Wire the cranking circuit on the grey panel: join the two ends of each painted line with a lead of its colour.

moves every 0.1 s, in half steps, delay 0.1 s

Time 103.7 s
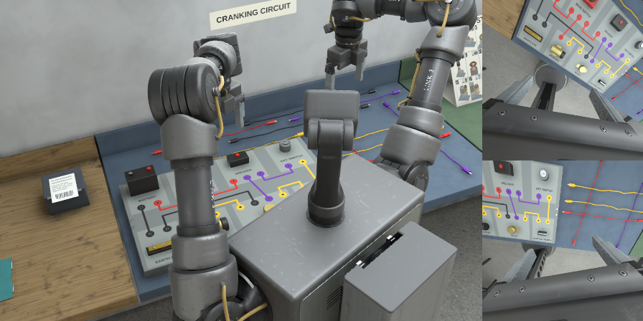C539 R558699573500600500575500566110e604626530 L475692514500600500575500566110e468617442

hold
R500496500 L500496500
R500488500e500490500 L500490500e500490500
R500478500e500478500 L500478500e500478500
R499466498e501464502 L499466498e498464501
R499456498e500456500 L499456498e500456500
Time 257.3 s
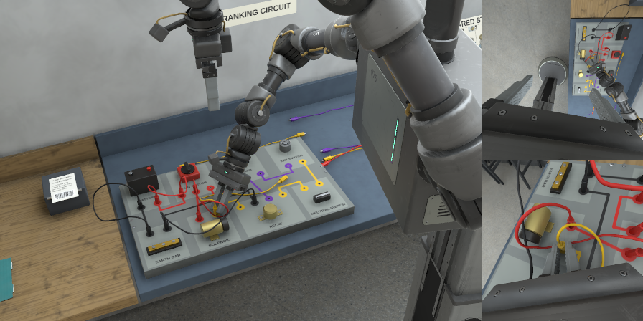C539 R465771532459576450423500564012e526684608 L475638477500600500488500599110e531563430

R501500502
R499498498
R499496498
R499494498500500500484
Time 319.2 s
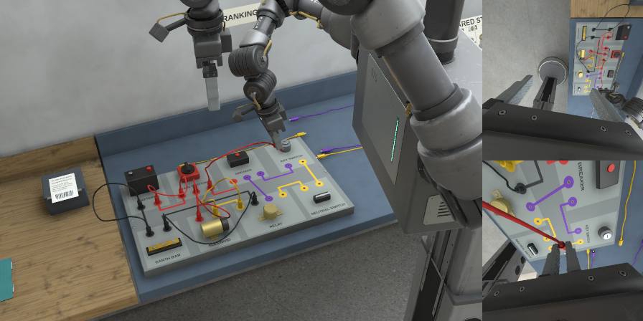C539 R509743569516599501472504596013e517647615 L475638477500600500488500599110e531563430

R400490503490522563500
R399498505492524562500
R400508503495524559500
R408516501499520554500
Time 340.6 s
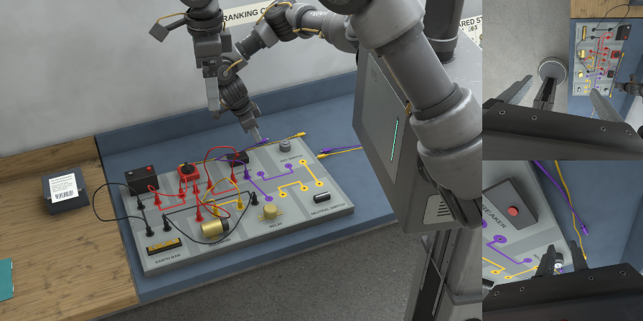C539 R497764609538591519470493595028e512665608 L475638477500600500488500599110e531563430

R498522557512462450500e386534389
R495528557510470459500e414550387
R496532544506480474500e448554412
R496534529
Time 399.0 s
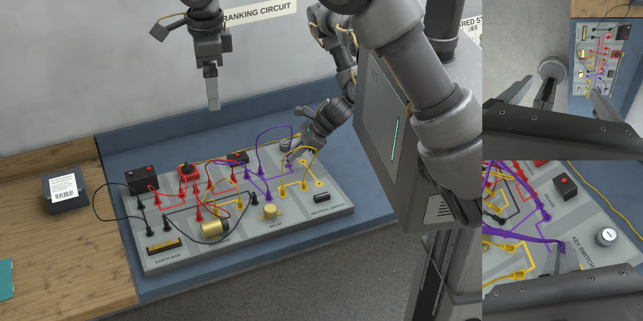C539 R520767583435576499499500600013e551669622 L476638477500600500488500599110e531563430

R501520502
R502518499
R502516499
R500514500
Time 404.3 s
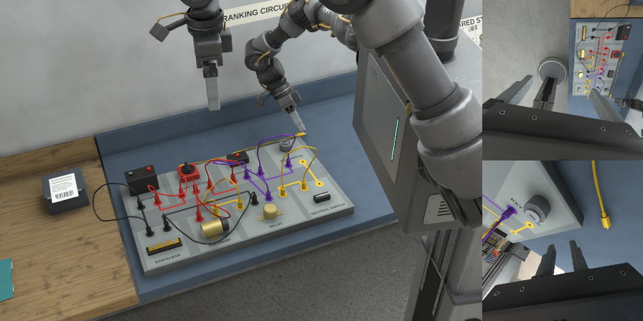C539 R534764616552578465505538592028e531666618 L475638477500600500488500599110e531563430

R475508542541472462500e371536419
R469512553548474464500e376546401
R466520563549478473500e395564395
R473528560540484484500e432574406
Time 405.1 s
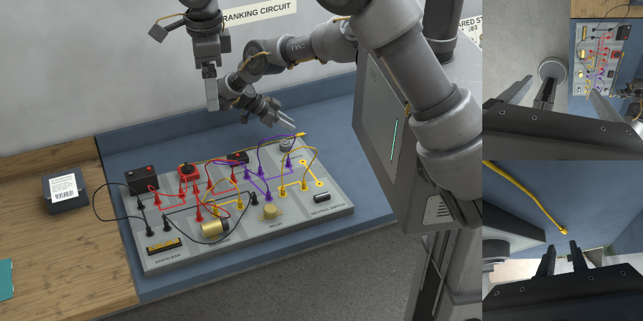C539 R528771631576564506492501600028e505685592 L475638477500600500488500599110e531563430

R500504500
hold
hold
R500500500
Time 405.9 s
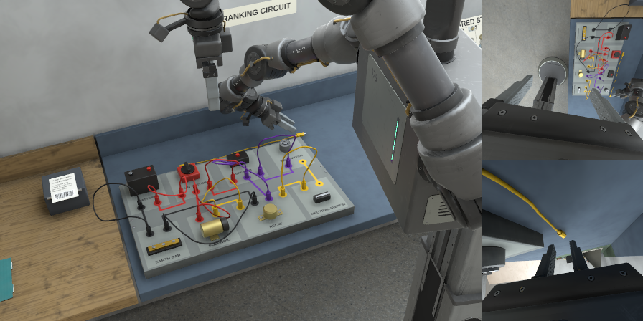C539 R528772631576564507491500600028e505686592 L476638477500600500488500599110e531563430

hold
hold
hold
R511510502
R519520504500498500500
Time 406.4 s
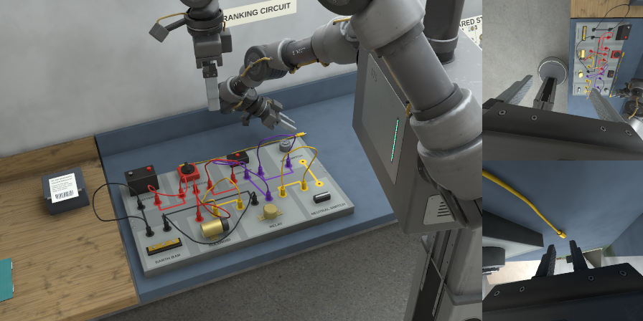C539 R529773632576564507491500600028e506686591 L475638477500600500488500599110e531563430

R527530503
R527532503500496500500
R524530503
R518524502
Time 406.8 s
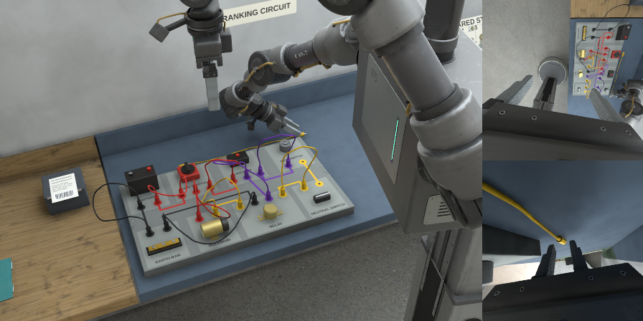C539 R533778632576564508489500599028e508690591 L475638477500600500488500599110e531563430

R510514500
hold
hold
R500500500500500500472
hold
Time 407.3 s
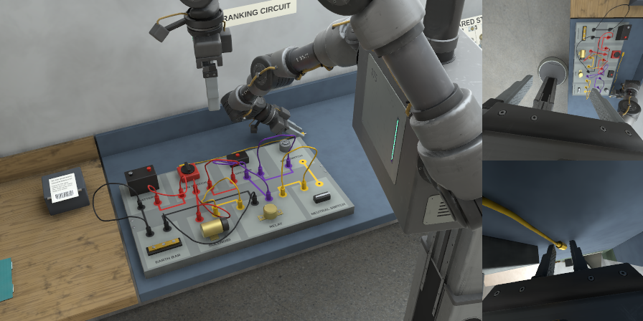C539 R535780633576564509489500599028e510693590 L475638477500600500488500599110e531563430

hold
hold
hold
hold
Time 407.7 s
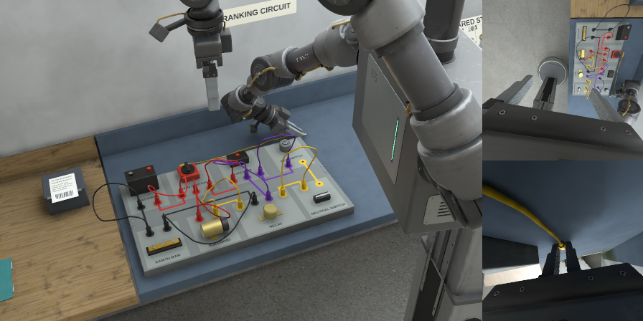C539 R535781633576564509489500599013e510693590 L475638477500600500488500599110e531563430

hold
Re502508496
Re505516489
R500496500e506518488
R501486502e506504501
R511472505e510476532
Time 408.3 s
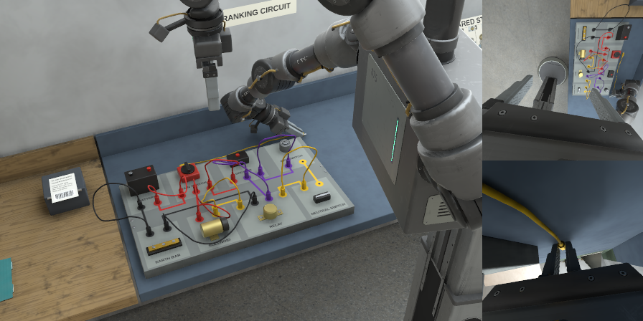C539 R535780633576564509489500599013e511695588 L475638477500600500488500599110e531563430

R520458511e524430576
R524448517501500502500
R530446523505498507500
R539446529510498515500
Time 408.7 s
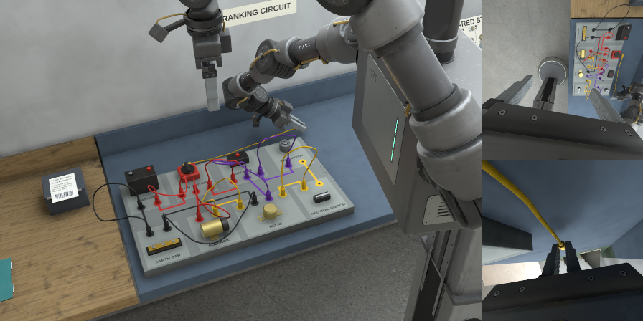C539 R538772635576565509489499599013e517680605 L475638477500600500488500599110e531563430

R553448534516496523500
R563450539521494534500
R573454542524492542500
R582456541529488548500
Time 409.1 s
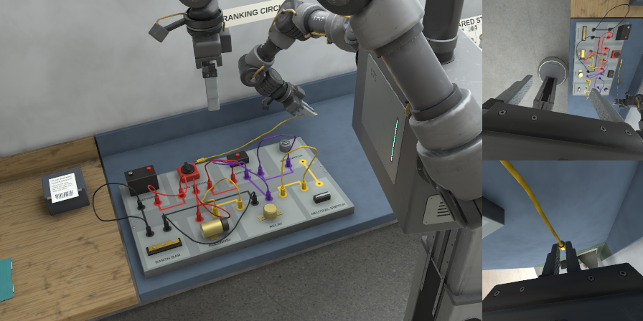C539 R546764641566573518487488598013e532664619 L475638477500600500488500599110e531563430

R580454527529482553500
R566450493529478556500
R542450459523476555500e608396505
R511458429516474552500e578424497
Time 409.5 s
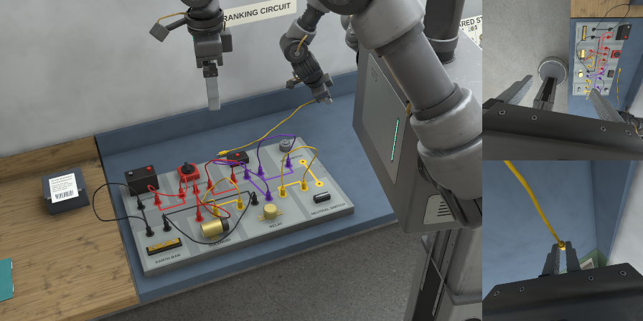C539 R561755647536585539485464592013e558639627 L476638477500600500488500599110e531563430

R486472417509474545500e560450495
R475482422502478538500
R474490435497480531500
R476494444494482526500
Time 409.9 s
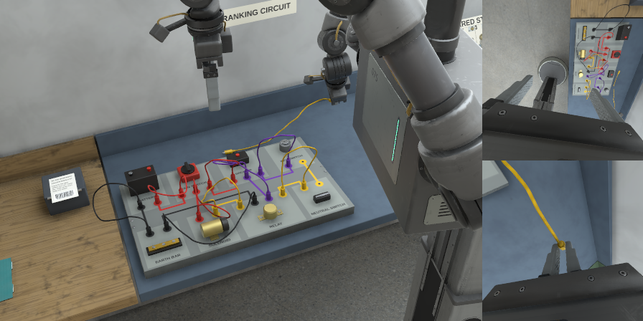C539 R561749633503587549484452586013e570628627 L476638477500600500488500599110e531563430

R474496448490482524500e512502499
R473498451486484522500e498506501
R475498454485484520500e487514502
R477500460485486517500e485514503
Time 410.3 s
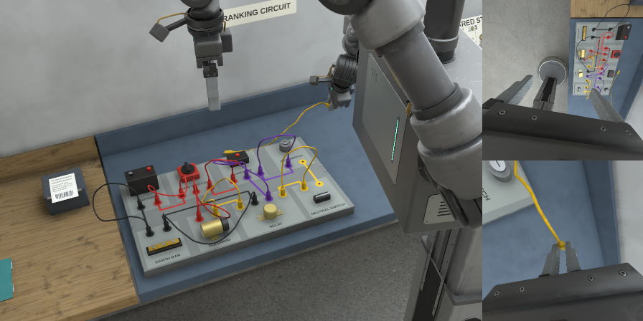C539 R557747623485589544484454587013e573627626 L476638477500600500488500599110e531563430

R475500461484488516500e482512503
R468502447476488522500e478518503
R460502428464488529500e466524504
R450504413455488534500e459532504
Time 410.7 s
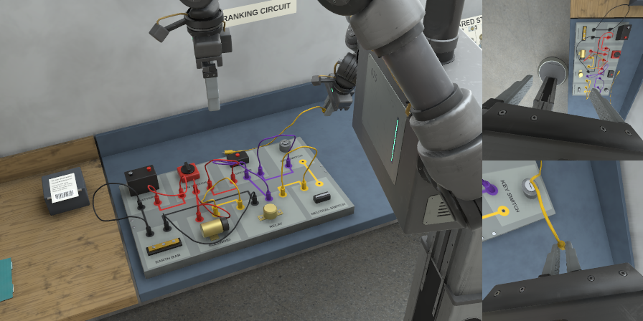C539 R552747615471590532481462591013e570630627 L475638477500600500488500599110e531563430

R442508406451490534500e453544503
R432518406451494534500e449568504
R432536413455496534500
R442564433466498528500e453626489
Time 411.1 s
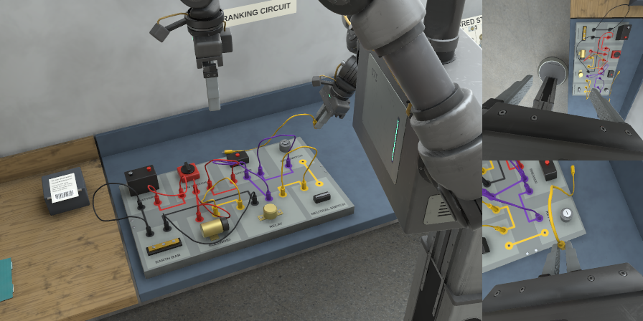C539 R539750596448585499481490598013e559643627 L476638477500600500488500599110e531563430

R459582455477500523500e469632483
R481576476489502512500e489600484
R493556490e500566486
R499534498e502532492
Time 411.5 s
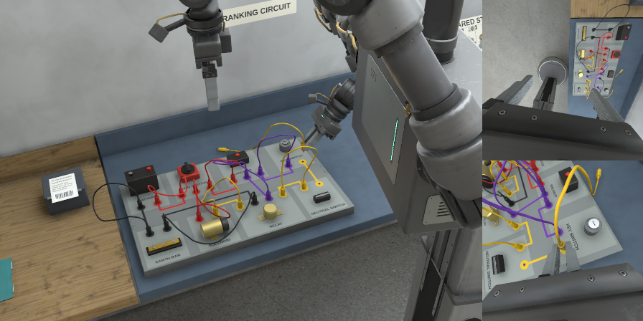C539 R532762588437577487482501598013e555660625 L475638477500600500488500599110e531563430

R501518497
hold
hold
hold
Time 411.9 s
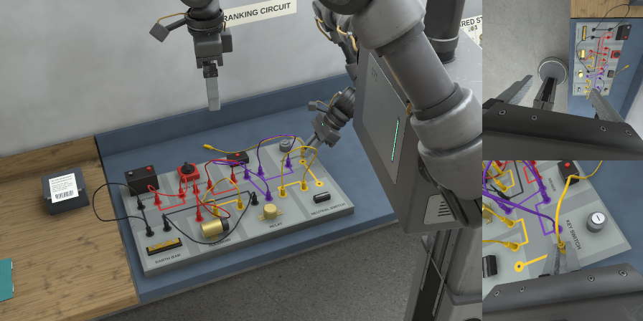C539 R532767587437577488482501598013e555664624 L476638477500600500488500599110e531563430

hold
R499506503
R499514503
R498518501
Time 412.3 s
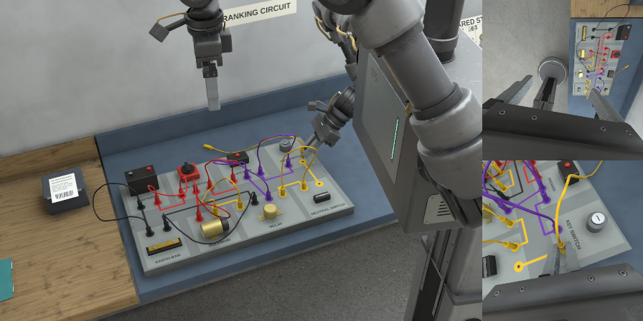C539 R532767588437577488482501598013e555664624 L476638477500600500488500599110e531563430

R500518500
R500516500
R502514499
R500510500
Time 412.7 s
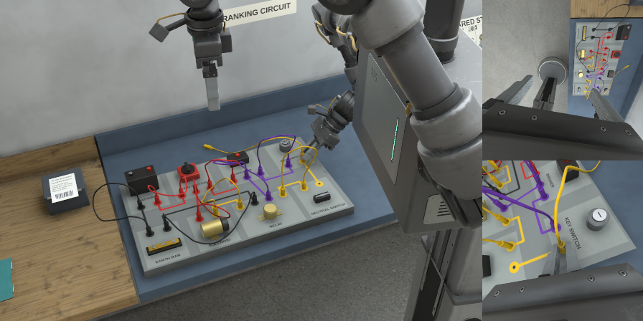C539 R532771588437577488482501598013e555668623 L475638477500600500488500599110e531563430

hold
hold
hold
R500512500
R500518500
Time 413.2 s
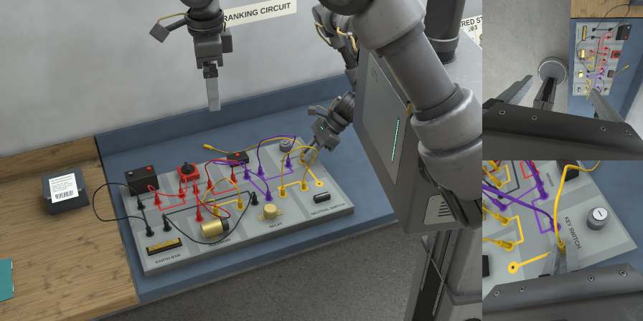C539 R532771588437576488482501598013e555668623 L476638477500600500488500599110e531563430

R500522500
R498520501
hold
R498518501
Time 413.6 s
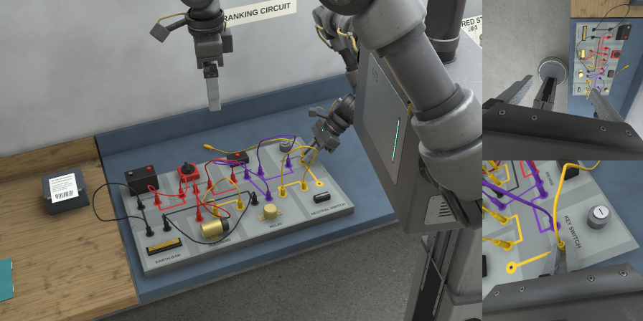C539 R532772588436575488482501598013e555670622 L476638476500600500488500599110e531563430

hold
hold
R498512501
R498506501
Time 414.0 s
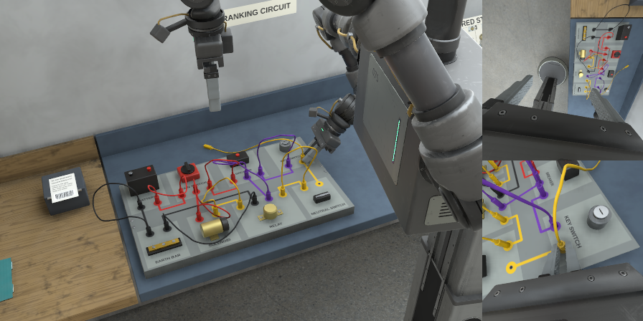C539 R532772588435575488482501598013e555670622 L476638476500600500488500599110e531563430

R498502501
R498498501501500497500
hold
hold
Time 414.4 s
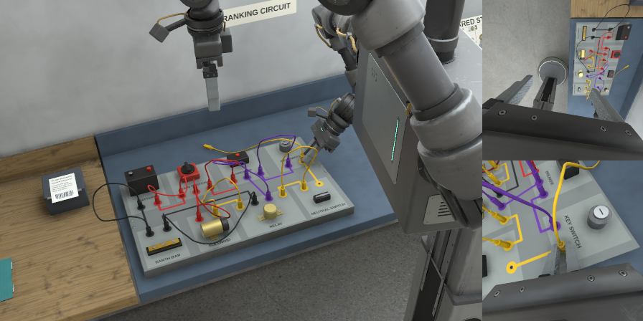C539 R532772588437576488482501598013e555669623 L475638477500600500488500599110e531563430

hold
R498498501500500500515
hold
hold
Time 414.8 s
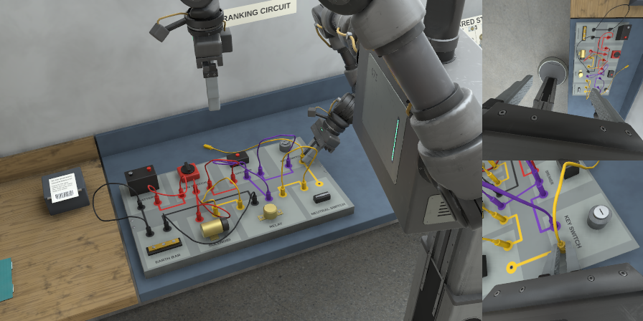C539 R532772588437577488482501598013e555669623 L476638477500600500488500599110e531563430

R500498500
hold
hold
R507490503
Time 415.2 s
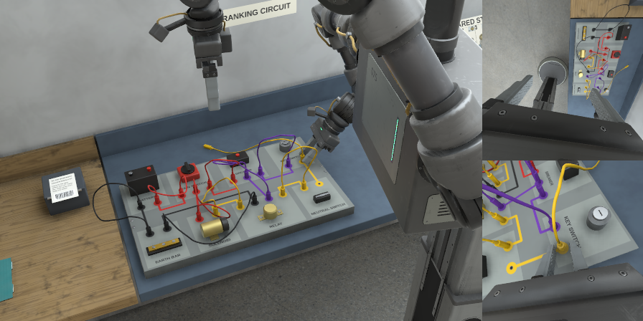C539 R532772588437577488482501598028e555668623 L475638477500600500488500599110e531563430

R516472506
R529446521504496502500
R540420543509492503500
R537408567517480507500
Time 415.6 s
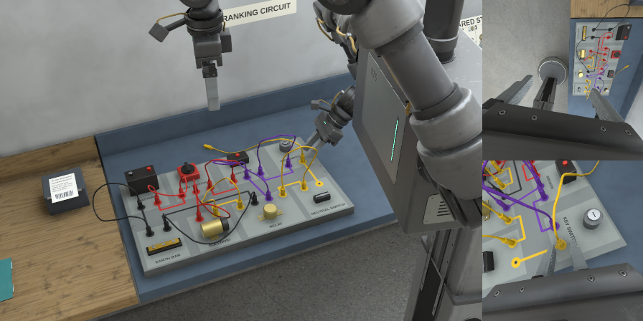C539 R536763592437576488480498598028e557661625 L475638477500600500488500599110e531563430

R521414583527468511500
R501434589533456516500
R482452590537452518500
R468466588538452520500
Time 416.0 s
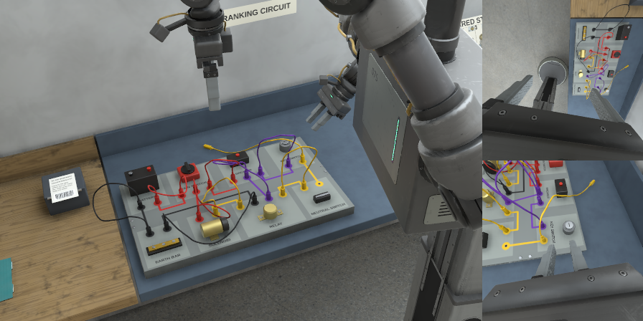C539 R538749608433573487457477587028e558646627 L476638477500600500488500599110e531563430

R458478580541452520500
R450486571544454521500
R440492561545454520500
R435498550547456519500
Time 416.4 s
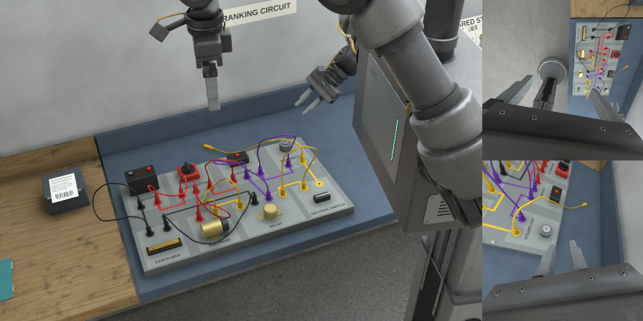C539 R529746622428568484439449560028e557643627 L476638477500600500488500599110e531563430

R428502540551456518500
R426508530553458517500
R424510521556458515500
R423512512558460513500
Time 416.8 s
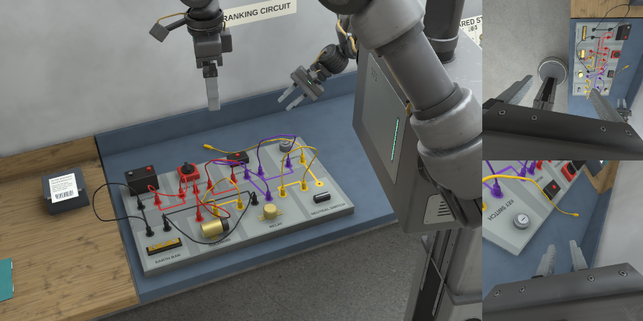C539 R515747629425565486434428520028e556643627 L475638477500600500488500599110e531563430

R423512505561460511500
R421516499565462509500
R422518493568462507500
R420520490570462503500
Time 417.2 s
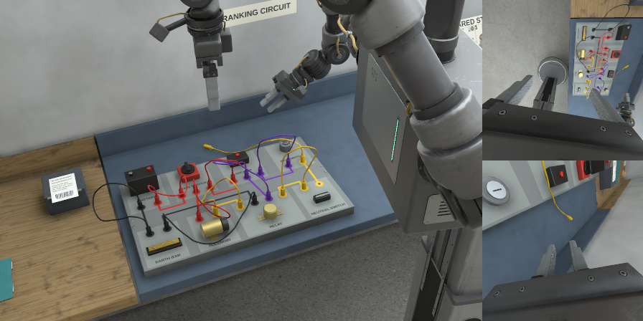C539 R502750629424564492438424478028e555644627 L476638477500600500488500599110e531563430

R420522487570462500500
R421524484570464500500
R420530480571464497500
R416532480571464494500
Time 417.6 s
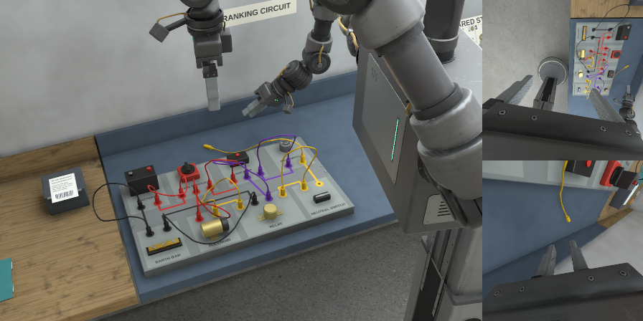C539 R485755626424565505452449428028e552650626 L475638477500600500488500599110e531563430

R411538477572464491500
R413546473565466492500
R416554470556470490500
R427554475543476492500
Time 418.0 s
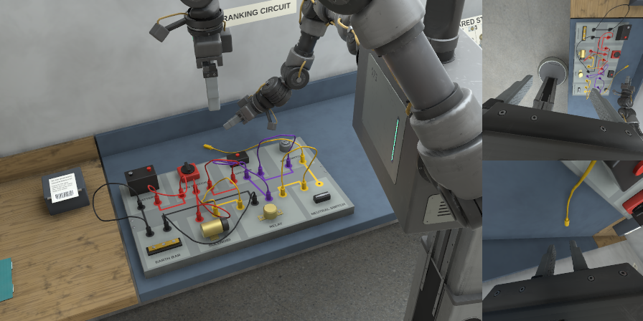C539 R470762622425564515468484407028e547658624 L476638477500600500488500599110e531563430

R446548482524486496500
R468536488509496499500
R485522493
R493508497
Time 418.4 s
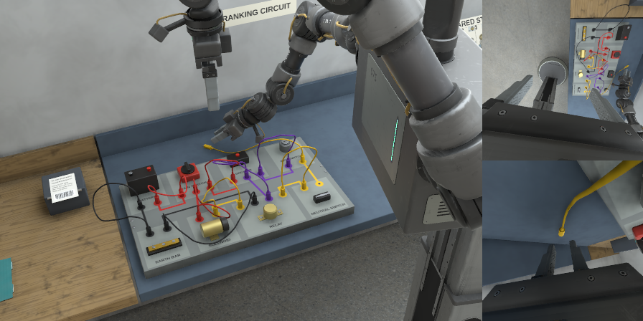C539 R460771619426564519475500403028e541671619 L475638477500600500488500599110e531563430

R499502498500500500500
hold
hold
R492510503
R482522505500502500500
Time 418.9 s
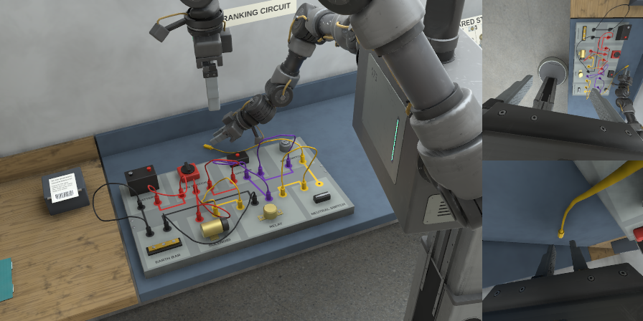C539 R459772619426564519475500403028e540672619 L475638477500600500488500599110e531563430

R475532505500504500500
R473534507502506499500
R477532506
R482524503
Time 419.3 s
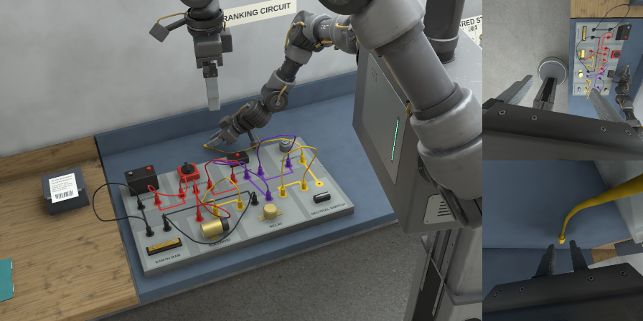C539 R455777620426564520473500404028e537677616 L476638477500600500488500599110e531563430

R491514501
hold
hold
R502500499500500500472
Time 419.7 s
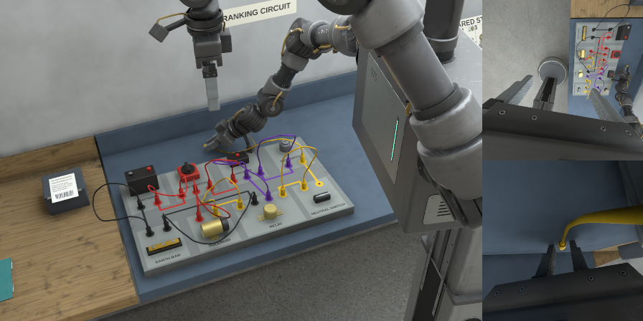C539 R453780621426564521473501404028e536681613 L475638477500600500488500599110e531563430

hold
hold
hold
hold
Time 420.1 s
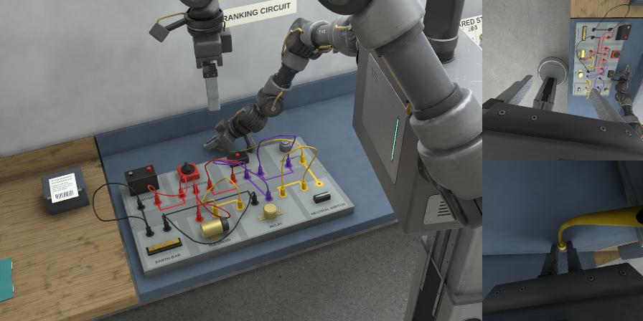C539 R453780621426564521473501404013e536681613 L475638477500600500488500599110e531563430

hold
hold
hold
R507480503
R516456506498502501500
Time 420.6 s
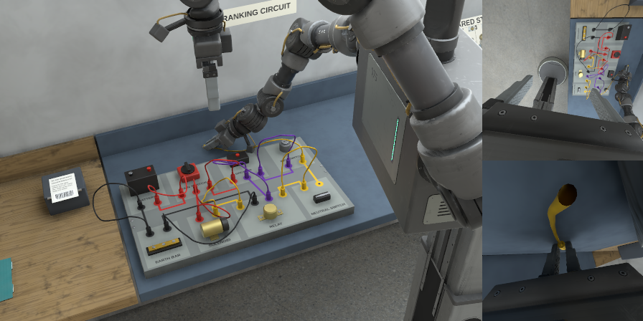C539 R453780621426564521473501404013e536681613 L475638477500600500488500599110e531563430

R540426511490508502500
R567412512479512505500
R593408511466518504500
R608418505456522504500
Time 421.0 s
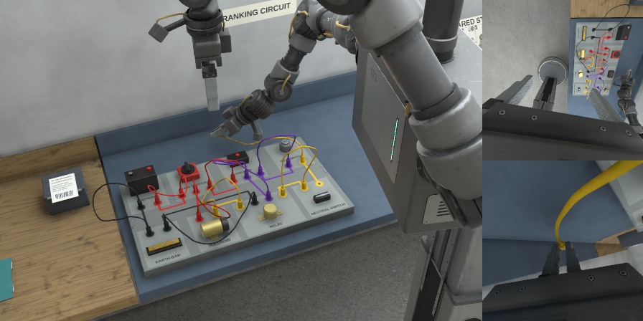C539 R462767623427565520467492406013e541669620 L475638477500600500488500599110e531563430

R615430501446528503500
R615442498442530504500
R614450496438530502500
R615456493437532500500
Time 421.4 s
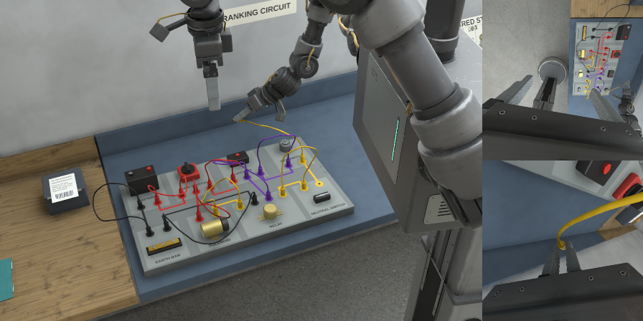C539 R484754623428569510452461422013e551649626 L476638477500600500488500599110e531563430

R615460491437532497500
R615466486437534497500e523452501
R612468483438534494500
R607470479439534493500
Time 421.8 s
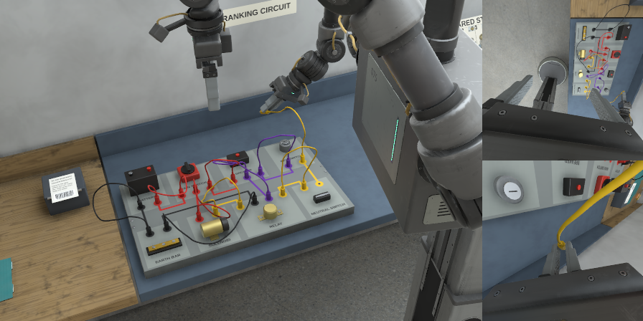C539 R508746620430571495436434461013e557635627 L476638477500600500488500599110e531564430

R611472477440532491500
R608476469442532489500
R605478461445530487500
R602480454448530485500
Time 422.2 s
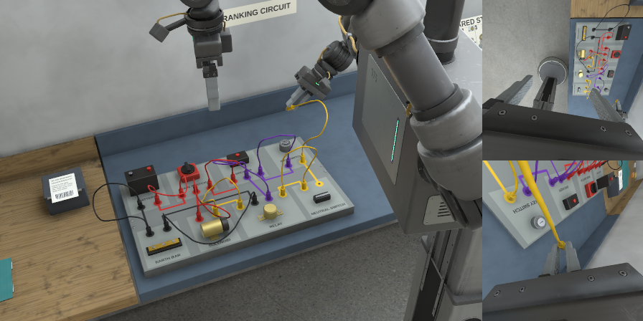C539 R529741615433572482427432502013e558632627 L475638477500600500488500599110e531564430

R597482443451530483500
R589486428453528481500
R579490414456528479500
R565496401458528478500
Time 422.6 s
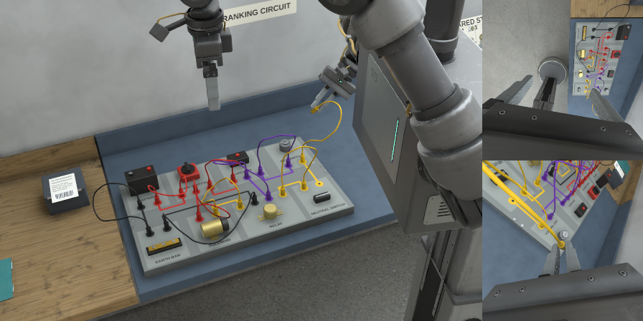C539 R546738602437573473423447536013e558635627 L476638477500600500488500599110e531564430

R546504390461526476500
R528512383464526476500
R511522378466524475500
R492532379468524476500
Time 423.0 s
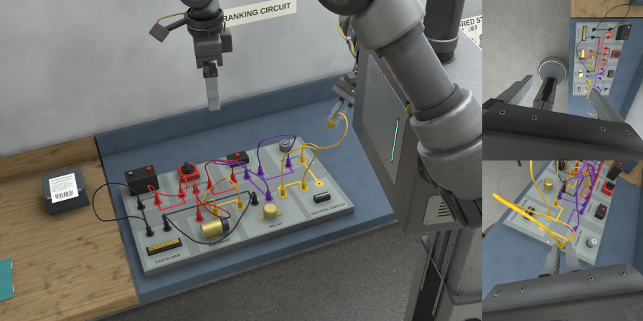C539 R553739584443575467425468558013e559640627 L476638477500600500488500599110e531564430

R470552390471522476500
R456570404474522477500
R452590434479518480500
R458598461484514484500
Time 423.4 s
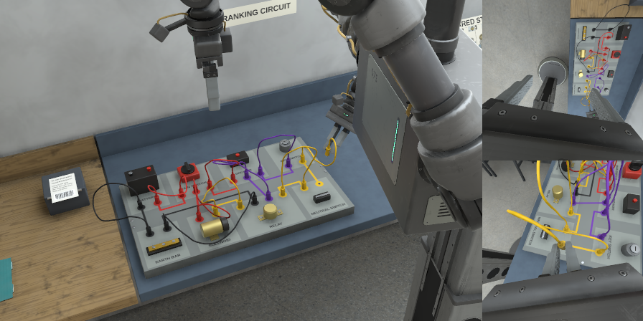C539 R545752562449576460433494574013e557656626 L476638477500600500488500599110e531564430

R475586485492508491500
R488566494
R499540498
R502520499
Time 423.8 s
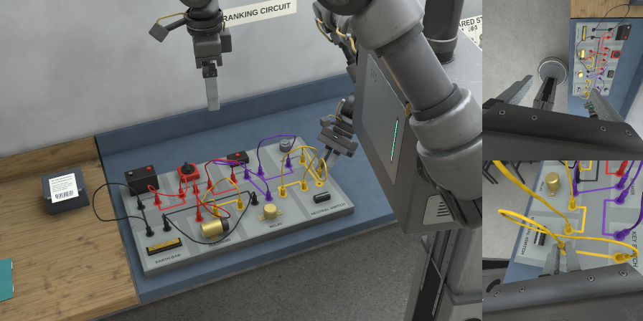C539 R542765560450576459436500576013e556665624 L475638477500600500488500599110e531564430

hold
R500502500
hold
hold
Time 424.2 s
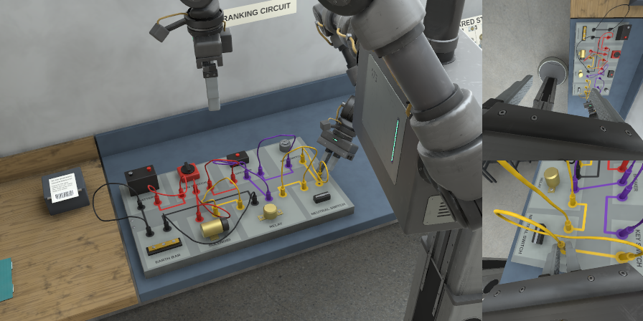C539 R542767560450577459435499576013e555668623 L475638477500600500488500599110e531564430

hold
R501504502
R499510503
R499514503
R500516500
